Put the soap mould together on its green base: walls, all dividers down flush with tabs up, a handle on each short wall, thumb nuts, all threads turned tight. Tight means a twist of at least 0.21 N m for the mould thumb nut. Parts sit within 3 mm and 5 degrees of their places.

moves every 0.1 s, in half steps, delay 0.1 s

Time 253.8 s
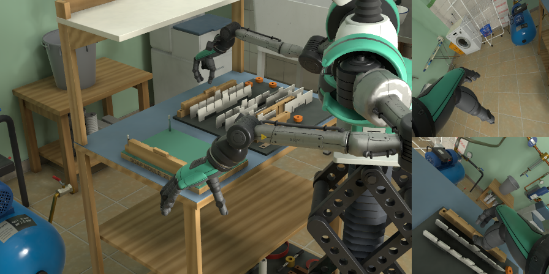C527 R491725799502600501420501560026t515527625i524567626m506568626r490540566l479539560e579680736 L485686535499600500598501478096t515512623i521394624m504394625r487393622l472396602e589633502

R511526545501518501500
R506532525501510501500
R501524510
hold
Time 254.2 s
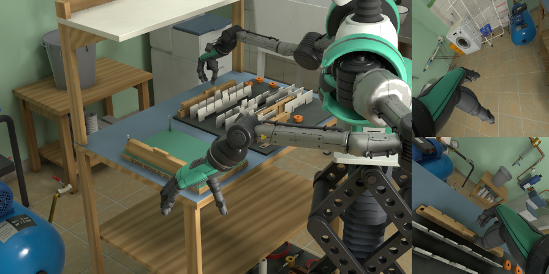C527 R494731808501600501427500569026t515527625i524567626m506568626r490540566l479539560e575677737 L485686535499600500598501478096t515512623i521394624m504394625r487393622l472396602e589633502

hold
hold
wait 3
R499500499
hold
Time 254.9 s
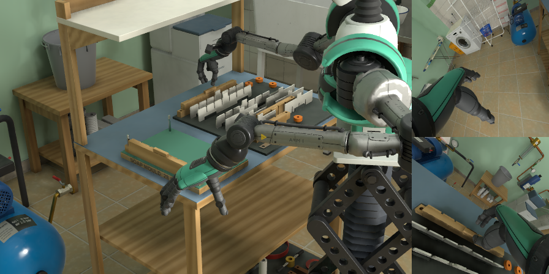C527 R494731808501600501427500569026t515527625i524567626m506568626r490540566l479539560e575677737 L485686535499600500598501478096t515512623i521394624m504394625r487393622l472396602e589633502

R497500500
hold
R500500500
hold
R504512499
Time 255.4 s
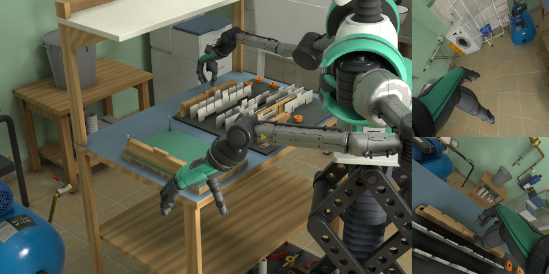C527 R493731808501600501427500568026t515527625i524567626m506568626r490540566l479539560e575677737 L485686535499600500598501478096t515512623i521394624m504394625r487393622l472396602e589633502

R504524499500500497500
R504534499
R500534500
R500532500
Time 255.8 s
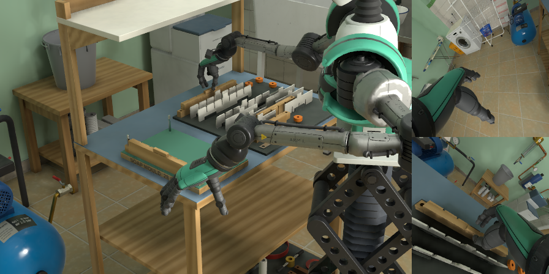C527 R494736808502600501427501568026t515527625i524567626m506568626r490540566l479539560e574677736 L485686535499600500598501478096t515512623i521394624m504394625r487393622l472396602e589633502

R500528500
R501516499
hold
hold
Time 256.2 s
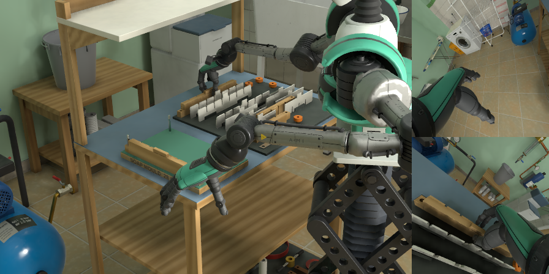C527 R494741807502600501427501568026t515527625i524567626m506568626r490540566l479539560e572677735 L485686535499600500598501478096t515512623i521394624m504394625r487393622l472396602e589633502

hold
Rt500506500i500494500m500494500
hold
R500500500t500505500i500493500m500494500
Rt500501499i500497499m500498499
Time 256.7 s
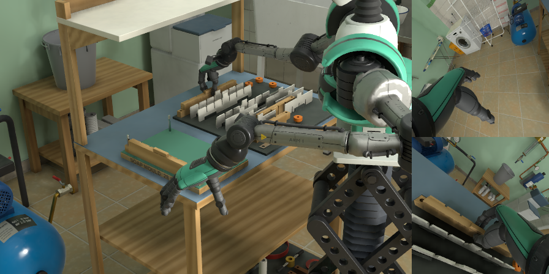C527 R494741807502600501427501568018t515530625i524563626m506563626r490540566l479539560e572677735 L485686535499600500598501478096t515512623i521394624m504394625r487393622l472396602e589633502

Rt501508497i499495498m500496497r500500499l500500499
Rt501516495i498493497m499493496r500500497l500500497
Rt502521494i498491497m499491497
Rr500500497l501500497
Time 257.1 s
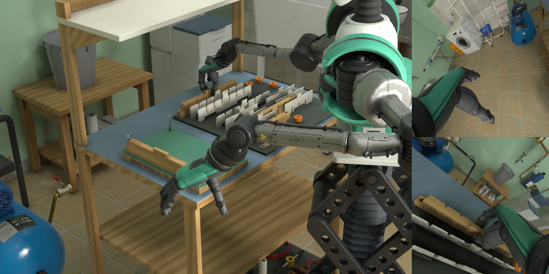C527 R494741807502600501427501568015t515531624i524561625m506562625r490540564l479539558e572677735 L485686535499600500598501478096t515512623i521394624m504394625r487393622l472396602e589633502

R500492500t502519494r500500497l501501497
R501482501i499490497m500491496
R501468501t502518494r500500497l500500498
R500456500l500500498
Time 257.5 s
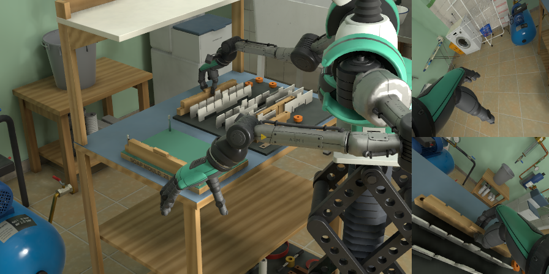C527 R494739808502600501427501568015t515532624i524561626m506562626r490540561l479540555e573677735 L485686535499600500598501478096t515512623i521394624m504394625r487393622l472396602e589633502

R499452499r500501497l500500498
R501456499
R503472500l500501499
Rr500501499l500501499
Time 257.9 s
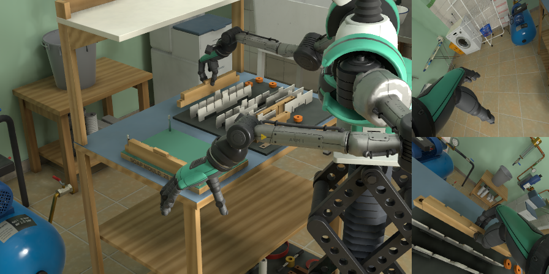C527 R494731808502600502427501569015t515532624i524561626m506562625r490541558l479540552e575677737 L485686535499600500598501478096t515512623i521394624m504394625r487393622l472396602e589633502

R499496499
hold
Rr499501499l500501499
hold
R500494500
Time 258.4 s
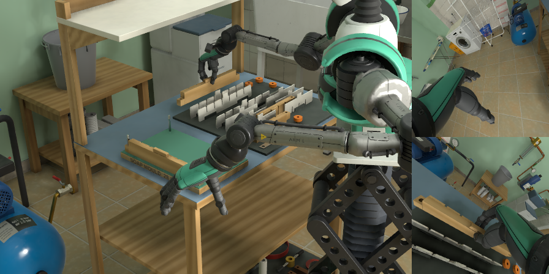C527 R494730807502600501427501569015t515532624i524561626m506562625r490542556l478541551e576677737 L485686535499600500598501478096t515512623i521394624m504394625r487393622l472396602e589633502

R500476500
R501456499
R501446487500494500500
R500446475500488500500
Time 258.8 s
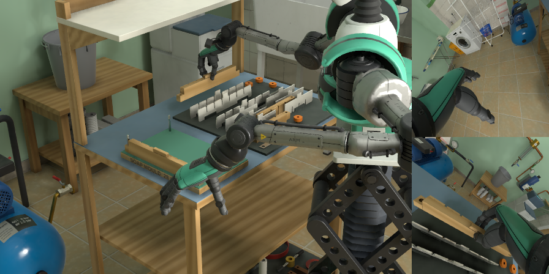C527 R494724807502600501427501568015t515532624i524561626m506562625r490542556l478542551e576677738 L485686535499600500598501478096t515512623i521394624m504394625r487393622l472396602e589633502

R497460463500482500500
R496480451500476500500
R493490436500470500500
R493492425500464500500
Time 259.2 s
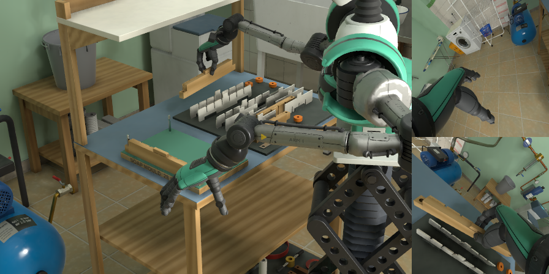C527 R493718799502600502418500557015t515532624i524561626m506562625r490542556l478542551e581678738 L485686535499600500598501478096t515512623i521394624m504394625r487393622l472396602e589633502

R493492419499462501500
R494494418499460501500
R493494417500460500500
R493494417500460500500
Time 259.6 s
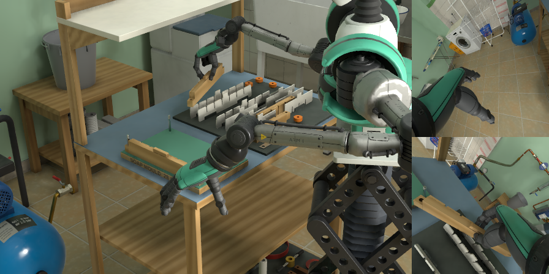C527 R492717782501600503406500533015t515532624i524561626m506562625r490542556l478542551e587682737 L485686535499600500598501478096t515512623i521394624m504394625r487393622l472396602e589633502

R491496415499460499500
R490496417497460500500
R490498417497458500500
R493498417500460500500
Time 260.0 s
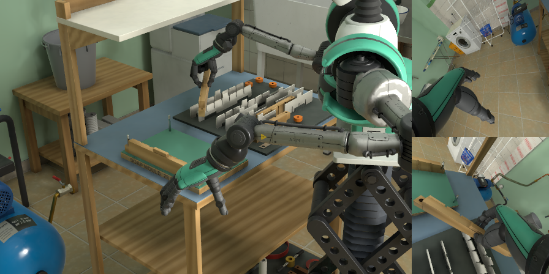C527 R490716765501600503400500505015t515532624i524561626m506562625r490542556l478542551e590684736 L485686535499600500598501478096t515512623i521394624m504394625r487393622l472396602e589633502

R493500417500460500500
R493500417500460500500
R491502418499460501500
R491502418499460501500
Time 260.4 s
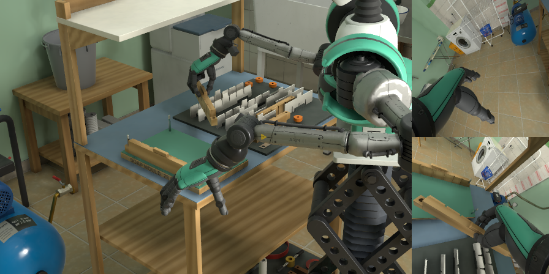C527 R488716748500600503403501476015t515532624i524561626m506562625r490542556l478542551e590685734 L485686535499600500598501478096t515512623i521394624m504394625r487393622l472396602e589633502

R491504418499460499500
R491504418500460500500
R491506418500460500500
R491504418499462501500
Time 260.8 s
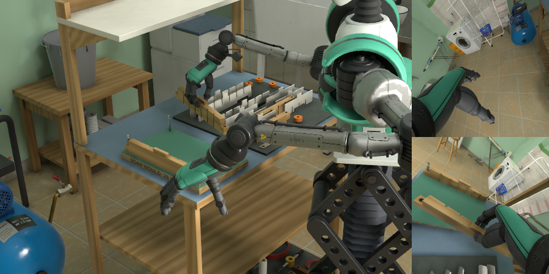C527 R486718731499600503414501450015t515532624i524561626m506562625r490542556l478542551e587686733 L485686535499600500598501478096t515512623i521394624m504394625r487393622l472396602e589633502

R494504426499466499500
R496502439500470500500
R496506459500478500500
R497508475499488501500
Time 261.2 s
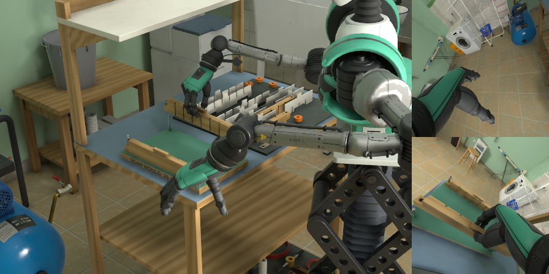C527 R485719716499600503428501431015t515532624i524561626m506562625r490542556l478542551e582687730 L485686535499600500598501478096t515512623i521394624m504394625r487393622l472396602e589633502

R499506490
R500502497
hold
hold
hold
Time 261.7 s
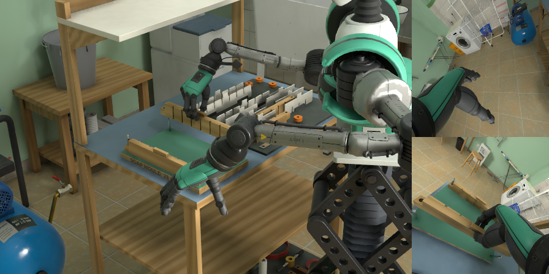C527 R484720714498600502430500428015t515532624i524561626m506562625r490542556l478542551e581688729 L485686535499600500598501478096t515512623i521394624m504394625r487393622l472396602e589633502

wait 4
R503498500
hold
hold
hold
R506498506500498500500
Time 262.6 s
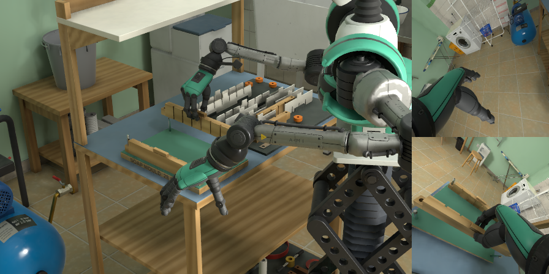C527 R485720714498600502430500429015t515532624i524561626m506562625r490542556l478542551e581688729 L485686535499600500598501478096t515512623i521394624m504394625r487393622l472396602e589633502

R513500513500498497500
R516502516500498497500
R513502513
R510502507
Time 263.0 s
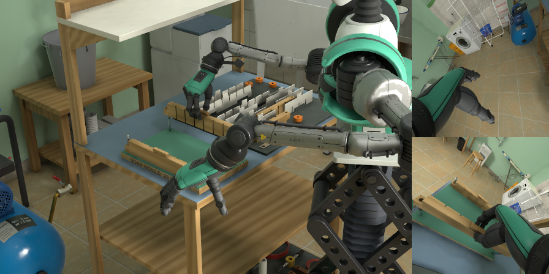C527 R487721717500600502431501428015t515532624i524561626m506562625r490542556l478542551e582688730 L485686535499600500598501478096t515512623i521394624m504394625r487393622l472396602e589633502

R504504501t503519493r500501500
R500506500
R500506500
R500506500
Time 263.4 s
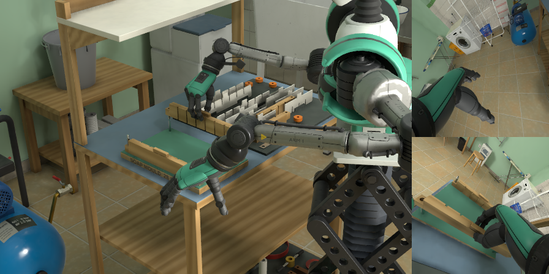C527 R488722717500600502431501428015t515532624i524561626m506562625r490543556l478542551e584688730 L485686535499600500598501478096t515512623i521394624m504394625r487393622l472396602e589633502

R500506500
R500506500
R500506500
hold
